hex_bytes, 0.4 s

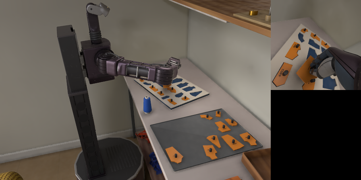R 153 718 1346, 0 100 1, -17 -1 99, 3, tips 12 29 105, 20 44 106, 5 45 105, -8 36 47, -19 35 43. Base. Camera 782, -4 49 87, 100 8 0

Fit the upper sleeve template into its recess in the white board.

7FFA5180E7F980F480FFF800800800800800800800800800800800800800800800800800800
